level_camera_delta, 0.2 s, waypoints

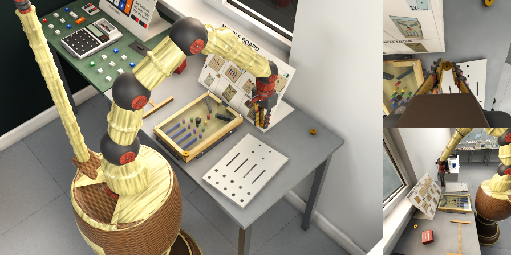R 209 1401 1175, 1 100 1, 65 0 -76, 23. Camera 1499, -4 77 64, 100 5 0

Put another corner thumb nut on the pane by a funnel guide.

R455501542500500501478
